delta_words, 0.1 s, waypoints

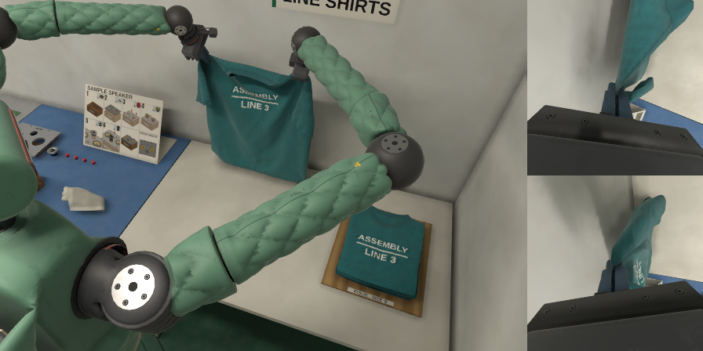R 130 709 1160, 4 86 51, -30 50 -81, 3. L -203 707 1280, 30 86 42, -30 50 -81, 3. Base. Camera 2059, 0 72 70, 100 0 0

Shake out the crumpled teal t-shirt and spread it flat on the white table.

R left 17 down 46 near 46 tipaway 0 close 3 L left 17 down 47 near 45 tipaway 0 close 2 B500500500
